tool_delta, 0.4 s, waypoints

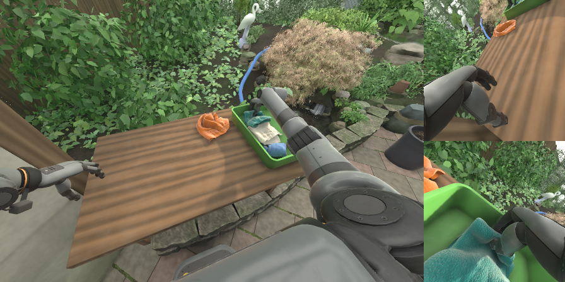R 260 536 737, -3 100 9, -34 -9 94, 3, tips 13 39 122, 24 57 124, 6 60 126, -13 53 121. L -424 457 218, 0 100 1, -35 1 -93, 69, tips 16 -4 124, 27 -90 125, 6 -90 125, -16 -90 121. Base. Camera 581, 0 73 68, 100 0 0

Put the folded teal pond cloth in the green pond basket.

R500506503495500500497t507522491i499486494m500490496r500499500 L500500500500500500501t500500500i500500500m500500500r500500500 B500500500
